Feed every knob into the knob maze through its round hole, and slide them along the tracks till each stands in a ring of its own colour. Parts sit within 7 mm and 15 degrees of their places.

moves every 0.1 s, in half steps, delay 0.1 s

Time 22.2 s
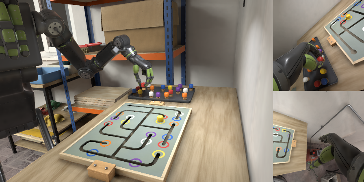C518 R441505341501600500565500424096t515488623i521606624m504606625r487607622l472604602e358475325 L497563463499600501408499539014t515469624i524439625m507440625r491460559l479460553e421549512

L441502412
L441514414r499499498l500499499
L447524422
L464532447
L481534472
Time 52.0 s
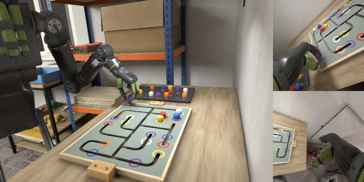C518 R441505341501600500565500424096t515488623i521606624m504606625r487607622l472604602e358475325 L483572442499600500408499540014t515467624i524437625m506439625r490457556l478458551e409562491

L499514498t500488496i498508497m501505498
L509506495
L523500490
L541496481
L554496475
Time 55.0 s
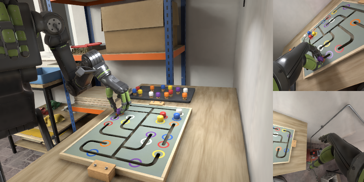C518 R441505341501600500565500424096t515488623i521606624m504606625r487607622l472604602e358475325 L473574420500600500408500540014t515467624i523438625m507438625r490457556l478458551e414564484

L483498468
L489496483
hold
hold
L498498501
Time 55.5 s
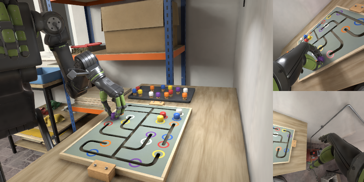C518 R441505341501600500565500424096t515488623i521606624m504606625r487607622l472604602e358475325 L470574412499600500408499540014t514467624i523438625m507438625r490457556l478458551e415565478

hold
hold
L498500501
hold
hold
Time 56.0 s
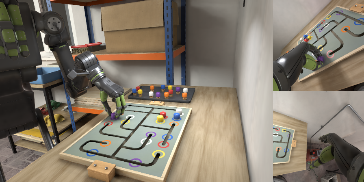C518 R441505341501600500565500424096t515488623i521606624m504606625r487607622l472604602e358475325 L470574412499600500408499540014t515467624i523438625m507438625r490457556l478458551e415565478

hold
Lt501494499i499504499m500503499
L498494501t500501500i500501500m500501500
L500474503t500502500i500498500m500498500
L503454510t500504500i500496500m500495500
L521458542t500510500i500489500m500488500r500501502l500501501
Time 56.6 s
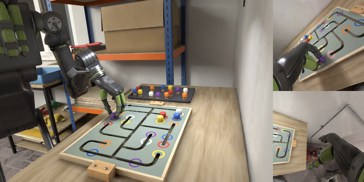C518 R441505341501600500565500424096t515488623i521606624m504606625r487607622l472604602e358475325 L470571413500600500408499540017t514470624i523437625m507437625r490457556l478458551e415565478

L538474577i500491500r500503503l501502505
L547488598i500494500r500502506l500501503
L549494601t501503500r500501504l501502504
L549496601l501502503
L549498599m499500500r500500502
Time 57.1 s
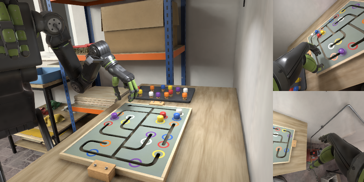C518 R441505342501600500565500424096t515488623i521606624m504606625r487607622l472604602e358475325 L481566435499600500408499540038t515480624i523427625m507426625r490460562l478461556e418561489

L549498599i500499500r500500502l500500502
L551498600r500500502
L549496601r500500502l500500501
L548498600r500500502l500500501
L549498599
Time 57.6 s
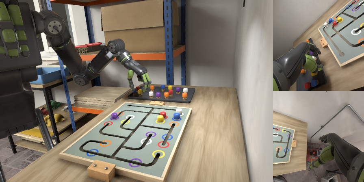C518 R441505342501600500565500424096t515488623i521606624m504606625r487607622l472604602e358475325 L497567465499600500408499540039t515480624i523426625m506426625r490460565l478462559e417554506

L549498599
L549496599
L547498595
L535506574
L521514550
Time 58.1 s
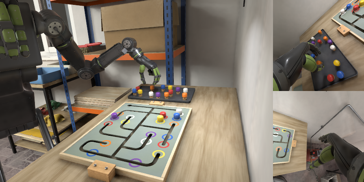C518 R441505342501600500565500424096t515488623i521606624m504606625r487607622l472604602e358475325 L509567488499600500408499540039t515480624i523426625m506426625r490460566l478461559e420549513

L509508524
L502502506
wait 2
L497496500
hold
L497506500t500488500i500511500m500512500
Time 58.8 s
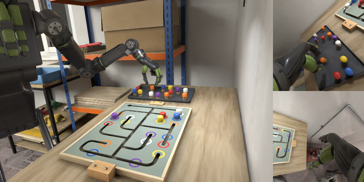C518 R441505342501600500565500424096t515488623i521606624m504606625r487607622l472604602e358475325 L511569493499600500408499540039t515480624i523426625m506426625r490460566l478461559e421548514

L497520500
L497528500t500488500i500512500m500512500
L498524497t500497499i500501500m500502499
L499514498t500494498i500502499m500503498r500499498l501499499
Lt501488496i499504498m500505497r500500497l501499497
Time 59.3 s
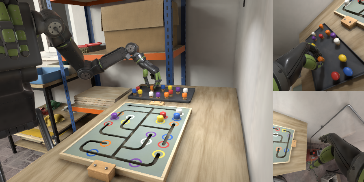C518 R441505342501600500565500424096t515488623i521606624m504606625r487607622l472604602e358475325 L511575493499600500408499540017t515469624i524436625m506437625r490460565l478461559e419549513

Li499506498r500500497
Lr500500497l501500497
L497484500r500500497
L497462500r500500497l500500498
L489446483r500500497l500500498
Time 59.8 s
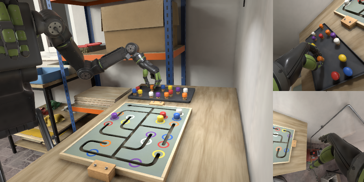C518 R441505342501600500565500424096t515488623i521606624m504606625r487607622l472604602e358475325 L511573493499600500408499540015t515467624i524437625m506438624r490460561l479461555e419549513

L471440454
L458454426r500499498l500499498e501510489
L451476411e496518478
L446492405
L445496404r499499498l500499499
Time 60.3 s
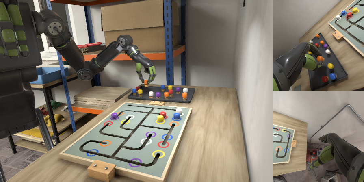C518 R441505341501600500565500424096t515488623i521606624m504606625r487607622l472604602e358475325 L500563473500600501408499540015t515467624i524437625m506438624r490459558l479459552e419551510

L445498404
L445500404
L446506405r500498499
L446516408
L458528426
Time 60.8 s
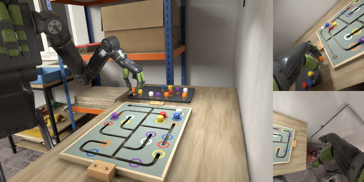C518 R441505341501600500565500424096t515488623i521606624m504606625r487607622l472604602e358475325 L488564450500600501408499539015t515467624i524437625m506438624r490457556l478459551e419555504

L473538455
L487532480
hold
hold
L498498501
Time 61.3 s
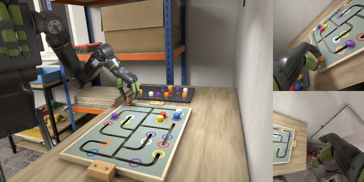C518 R441505342501600500565500424096t515488623i521606624m504606625r487607622l472604602e358475325 L483571441499600500408499540015t515467624i524437625m506438624r490457556l478459551e415558499

hold
L496498501
L495500504
L497504505
L497510502
L497514500
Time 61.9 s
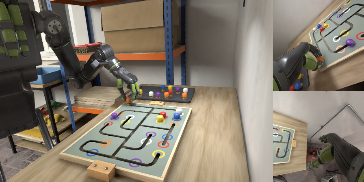C518 R441505342501600500565500424096t515488623i521606624m504606625r487607622l472604602e358475325 L483572442499600500408499540015t515467624i524437625m506438624r490457556l478459551e413558499

L497516500
L505512496
L515502493
L530496487
L547498479
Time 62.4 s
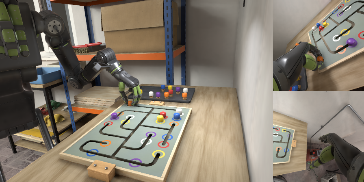C518 R441505342501600500565500424096t515488623i521606624m504606625r487607622l472604602e358475325 L485575441499600500408499540015t515468624i524437625m506438624r490457556l478459551e413559499

L557498473
L560496473
L560498473
L559498474
L551496478
